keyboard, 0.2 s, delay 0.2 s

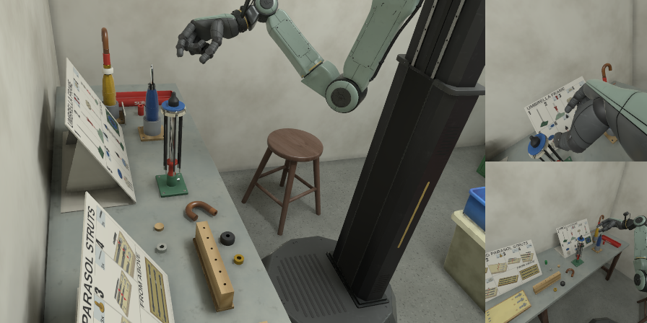R -93 395 1094, -32 57 -75, -92 0 39, 32, tips 19 21 148, 19 91 150, 8 53 90, -13 49 80. Base. Camera 757, 6 55 83, 99 -12 0

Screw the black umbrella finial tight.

esc
